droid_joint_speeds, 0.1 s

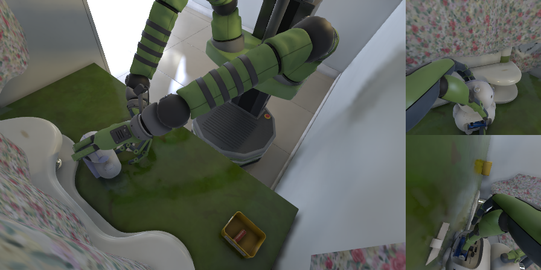R joints -23 61 -30 89 -53 -49 -41, 845 -49 46, 91 7 -41, -8 100 0, 30, tips 17 8 146, 15 73 143, 6 34 79. L joints -8 62 11 60 14 9 -12, 883 -72 137, 16 -57 -81, -96 10 -26, 74, tips 21 -4 147, 24 -91 144, 6 -95 144. Torso joints 360. Camera 975 293 644, -50 -28 -82, -61 78 11

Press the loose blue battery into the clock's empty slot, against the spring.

[0.04, 0.04, 0.01, -0.11, -0.06, 0.03, 0.08, 0.75, -0.010, 0.003, 0.001, 0.000, 0.000, 0.000, 0.000, 0.000, 0.000, 0.00, -0.02, 0.01, 0.04, 0.00, -0.03, 0.00, 0.50, 0.000, 0.000, 0.000, 0.000, 0.000, 0.000, 0.000, 0.000, 0.000, 0.000]
